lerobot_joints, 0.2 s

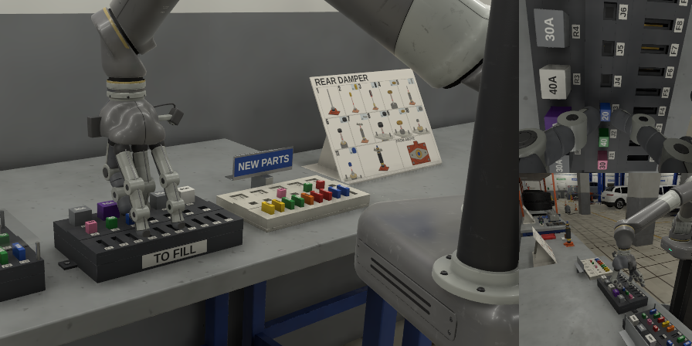R joints -68 51 -47 88 20 73 152, 535 366 940, -5 -1 -100, -95 -31 5, 10, tips 0 -18 175, 30 95 176, 0 15 178, -30 95 176. Torso joints 778. Camera -499 547 1317, 89 -35 -29, -35 -94 4
{"j1.pos": -68.4, "j2.pos": 50.5, "j3.pos": -47.4, "j4.pos": 88.4, "j5.pos": 20.3, "j6.pos": 73.5, "j7.pos": 151.8, "grip.pos": 6, "thumb_x.pos": 0.0, "thumb_y.pos": -17.5, "thumb_z.pos": 174.6, "index_x.pos": 30.3, "index_y.pos": 95.4, "index_z.pos": 175.9, "middle_x.pos": 0.0, "middle_y.pos": 15.4, "middle_z.pos": 178.0, "ring_x.pos": -30.3, "ring_y.pos": 95.0, "ring_z.pos": 176.4, "t1.pos": 778.2}

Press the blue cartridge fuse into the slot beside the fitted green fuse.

{"j1.pos": -68.5, "j2.pos": 49.2, "j3.pos": -48.1, "j4.pos": 88.3, "j5.pos": 18.8, "j6.pos": 75.0, "j7.pos": 151.5, "grip.pos": 9, "thumb_x.pos": 0.0, "thumb_y.pos": -20.1, "thumb_z.pos": 174.6, "index_x.pos": 30.3, "index_y.pos": 99.4, "index_z.pos": 173.9, "middle_x.pos": 0.0, "middle_y.pos": 18.4, "middle_z.pos": 177.5, "ring_x.pos": -30.3, "ring_y.pos": 98.9, "ring_z.pos": 174.4, "t1.pos": 778.2}
